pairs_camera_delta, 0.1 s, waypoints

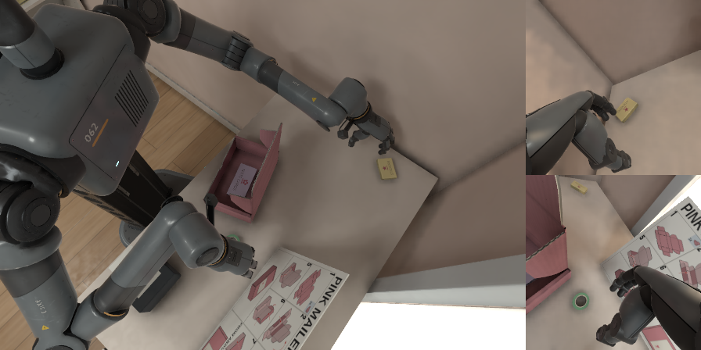R -84 188 722, -36 26 90, 90 36 26, 66, tips 17 5 123, 27 87 125, 6 88 125, -16 88 121. L 313 -88 902, 2 39 92, -98 -17 9, 72, tips 17 -3 123, 28 -91 125, 6 -91 124, -17 -92 121. Base. Camera 878, 1 -38 -92

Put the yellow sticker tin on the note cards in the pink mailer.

R: position x=+0 y=-1 z=+0 rotation rx=-0.5 ry=+0.4 rz=+0.1 grip=-1 thumb thumb_x=+0 thumb_y=+0 thumb_z=+0 index index_x=+0 index_y=+0 index_z=+0 middle middle_x=+0 middle_y=+0 middle_z=+0 ring ring_x=+0 ring_y=+0 ring_z=+0 | L: position x=+29 y=+20 z=+4 rotation rx=+0.3 ry=-2.7 rz=-5.4 grip=-3 thumb thumb_x=+0 thumb_y=-2 thumb_z=+0 index index_x=+0 index_y=+2 index_z=+0 middle middle_x=+0 middle_y=+2 middle_z=+0 ring ring_x=+0 ring_y=+3 ring_z=+0 | base forward=+0 left=+0 turn_left=+0.0
